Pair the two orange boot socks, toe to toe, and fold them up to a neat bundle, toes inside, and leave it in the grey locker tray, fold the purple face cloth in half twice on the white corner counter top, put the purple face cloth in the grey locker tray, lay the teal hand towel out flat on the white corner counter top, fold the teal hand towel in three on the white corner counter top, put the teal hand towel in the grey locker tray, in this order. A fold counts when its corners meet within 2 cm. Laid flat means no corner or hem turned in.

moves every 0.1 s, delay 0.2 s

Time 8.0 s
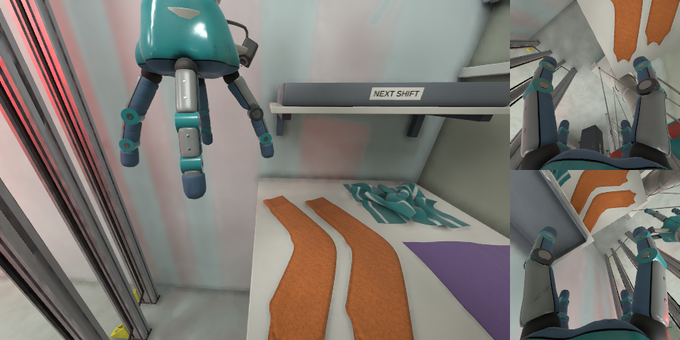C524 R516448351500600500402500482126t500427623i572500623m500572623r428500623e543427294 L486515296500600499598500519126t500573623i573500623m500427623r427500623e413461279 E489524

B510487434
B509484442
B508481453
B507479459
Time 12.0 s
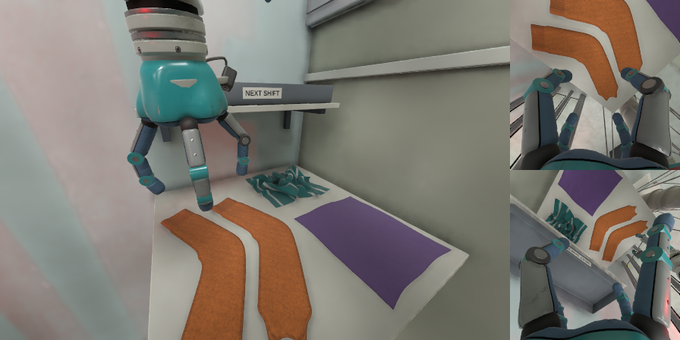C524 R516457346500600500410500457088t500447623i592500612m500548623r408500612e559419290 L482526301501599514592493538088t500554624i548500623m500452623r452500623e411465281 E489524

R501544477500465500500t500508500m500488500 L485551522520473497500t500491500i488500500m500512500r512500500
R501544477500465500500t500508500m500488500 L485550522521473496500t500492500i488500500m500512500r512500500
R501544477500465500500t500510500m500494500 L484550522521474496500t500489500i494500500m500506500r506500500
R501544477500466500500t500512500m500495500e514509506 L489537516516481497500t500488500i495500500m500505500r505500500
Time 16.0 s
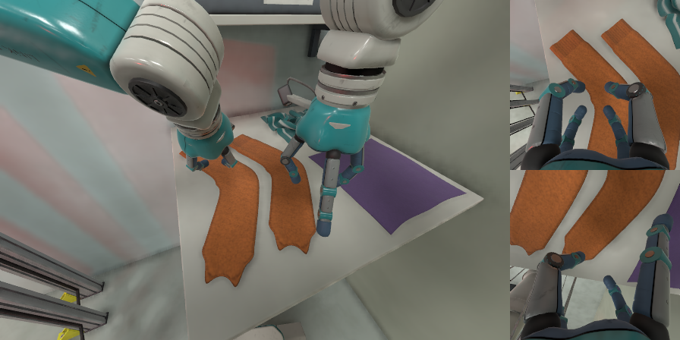C542 R525549298500600500599500483043t500472623i592500612m500528623r408500612e576444304 L480552321492583555562461568041t500527623i528500623m500473623r473500623e416484290 E494542

hold
B502500498
B507500494
B509500492
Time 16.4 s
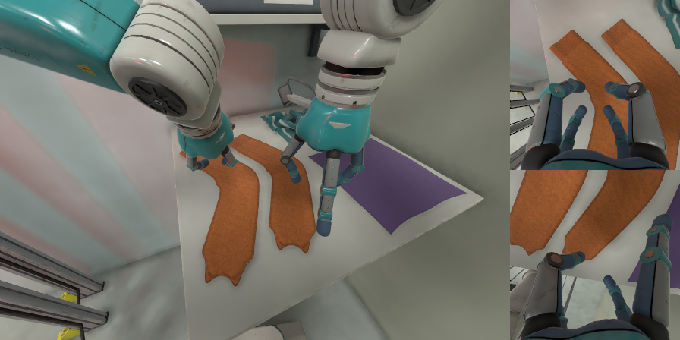C542 R525549298500600500599500483043t500472623i592500612m500528623r408500612e576444304 L480552321492583555562461568041t500527623i528500623m500473623r473500623e416484290 E494542

B505500494
hold
hold
hold
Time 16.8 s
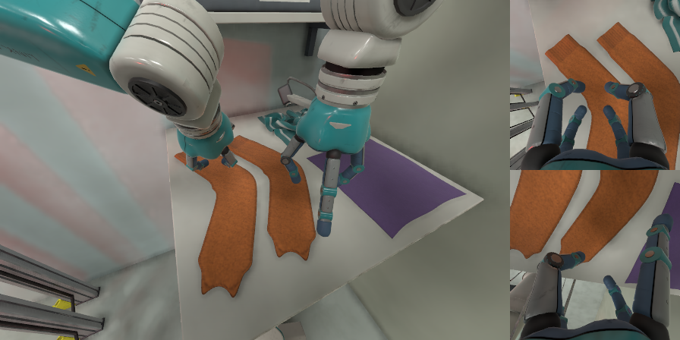C543 R525549298500600500599500483043t500472623i592500612m500528623r408500612e576444303 L480553321492583555562461568041t500527623i528500623m500473623r473500623e416484289 E494542

hold
hold
hold
R496506494 L503503520
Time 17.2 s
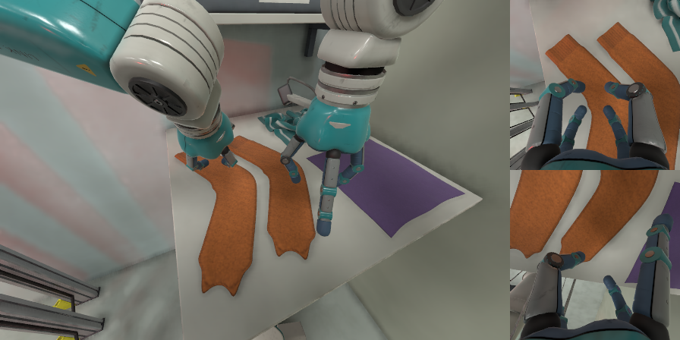C543 R525549298500600500599500483043t500472623i592500612m500528623r408500612e576444304 L480553321492583555562461568041t500527623i528500623m500473623r473500623e416484289 E494542

R492514491500499500500 L506509542500499500500
R490518490 L507511551
R490517490501499500500 L508510550
R490517489501499500500 L507509549501499500500
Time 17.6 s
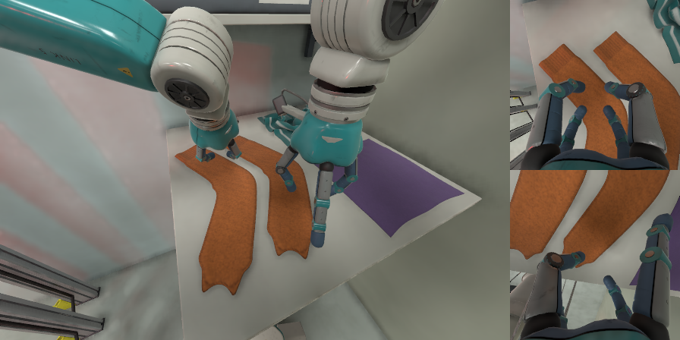C542 R522553296500600500599500484043t500472623i592500612m500528623r408500612e574447305 L482555333491583555561461569041t500527623i528500623m500473623r473500623e419485290 E494542

R491517489500499500500 L507510549
R492518491500499500500 L506513545
R494518493 L505514539
R496517495 L502513526
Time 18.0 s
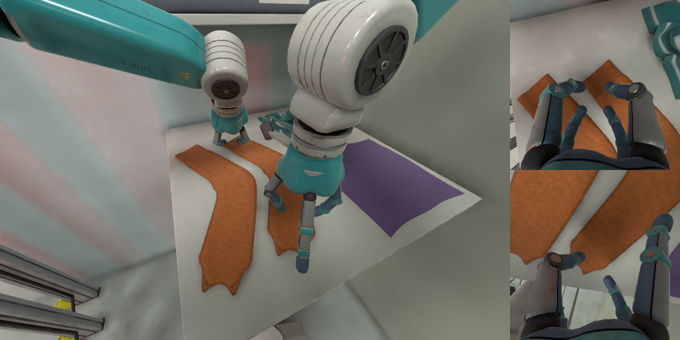C542 R518561292500600500599500485043t500472623i592500612m500528623r408500612e567454306 L485561354491583555560461570041t500527623i528500623m500473623r473500623e430488290 E494542

R497516496e493514501 L500512515
R498515498e493512501 L499513510
R500514499 L499513508
R501508499 L500507505
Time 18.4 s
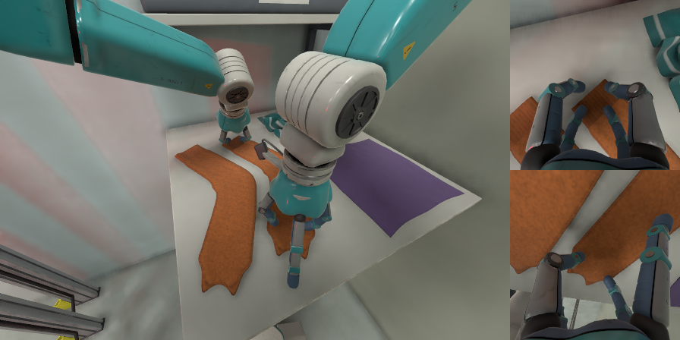C542 R517569290500600500599500486043t500472623i592500612m500528623r408500612e563462307 L485567365491583555560461569041t500527623i528500623m500473623r473500623e443493288 E494542

R500502499 L501501501
hold
Lm500499501
Lm500498501r498500501
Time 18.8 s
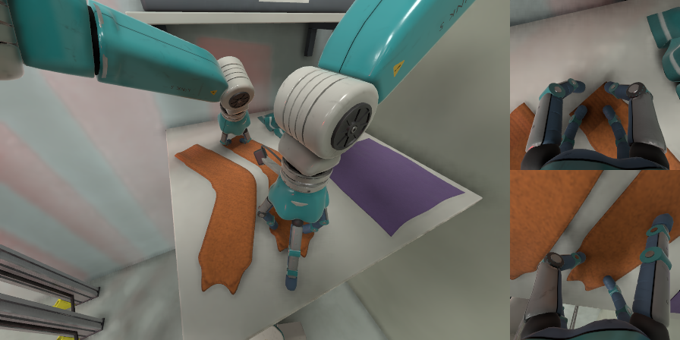C542 R516571290500600501599500486041t500473623i592500612m500527623r408500612e562464307 L485569367491583555560460569041t500527623i528500623m500473623r473500623e448496286 E494542

hold
Rt500503501i505500496m500497501r495500496 Lt500496500i496500500m500503501r502500501
Rt500504500 L500501499t500495500i495500500m500504500r504500500
Rt500505500m500496500 L500502498t500495500i495500500m500505500r504500500
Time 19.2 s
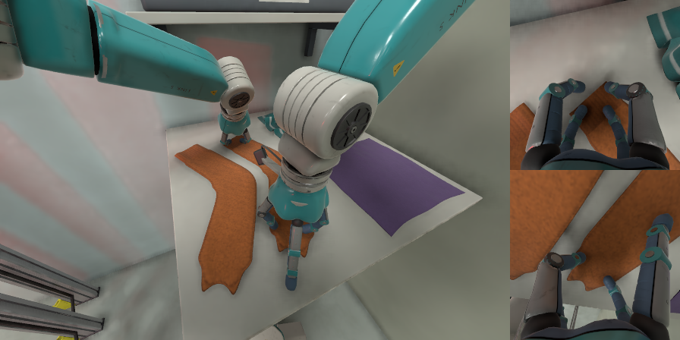C542 R516571290500600501599500486041t500473623i592500612m500527623r408500612e562464307 L485569367491583555560460569040t500527623i528500623m500474623r474500623e448496286 E494542

Rt500505500m500496500 L500502497t500495500i495500500m500505500r505500500
Rt500504500m500496500 L500501497t500495500i495500500m500504500
Rt500504501m500496501 L500501497t500495500i495500500m500504501r503500501
Rt500504501m500497501 L500501497t500495500i495500500m500504501r504500501
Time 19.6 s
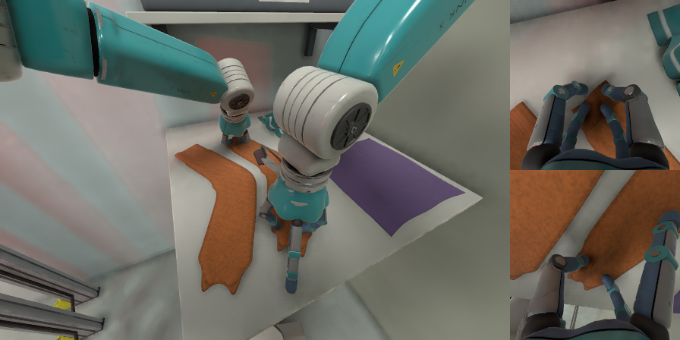C542 R516571290500600500599500486030t500480623i596500609m500523622r404500609e562464307 L486570366491583555560460569027t500521623i522500623m500480623r480500622e447496286 E494542

Rt500504501m500497501 Lt500495500i494500500m500504501r504500501
Rt500504500m500496500 L500501498t500495500i494500500m500505500r504500500
Rt500504500m500496500 L500501497t500495500i494500500m500505500r505500500
Rt500504500m500496500 Lt500495500i494500500m500505500r504500500
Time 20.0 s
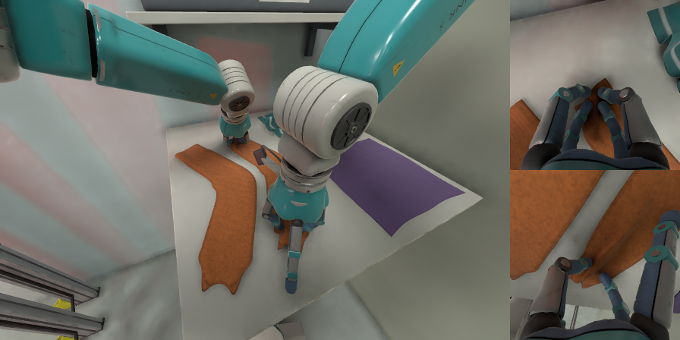C542 R516571290500600501599500486020t500485623i596500609m500518623r404500609e562464307 L486570365491583555560460569015t500515623i516500624m500486623r485500623e447496286 E494542

Rt500503501m500497501 L499500498t500495500i494500499m500505500r504500500
Rt500503501m500497501 L500500497t500495500i494500499m500505500r504500500
Rt500503501m500497501 L500500497t500495500i494500500m500505500r504500501
Rt500504501m500497501 L500501497t500495500i494500500m500506500r505500500
